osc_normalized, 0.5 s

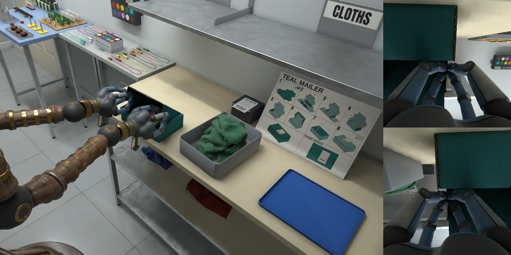R 732 -159 976, 98 -3 -19, 16 69 71, 4, tips 0 -12 177, 11 0 176, 0 11 178, -10 -1 177. L 735 65 977, 98 -1 -19, -13 70 -71, 6, tips 0 13 178, 13 -1 177, 2 -13 178, -11 1 178. Base. Camera -28 -890 1733, 63 48 -61, 63 -78 4

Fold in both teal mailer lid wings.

[0.000, 0.000, 0.000, 0.000, 0.000, 0.000, 1.00, 0.000, 0.000, 0.000, 0.000, -0.006, 0.000, 0.000, 0.000, 0.000, 0.000, 0.007, -0.004, -0.023, 0.007, 0.001, 0.000, 0.000, 0.000, 0.83, 0.000, 0.049, 0.005, 0.045, 0.004, 0.009, -0.005, -0.054, 0.005, -0.068, -0.004, 0.005, 0.000, 0.000, 0.000]
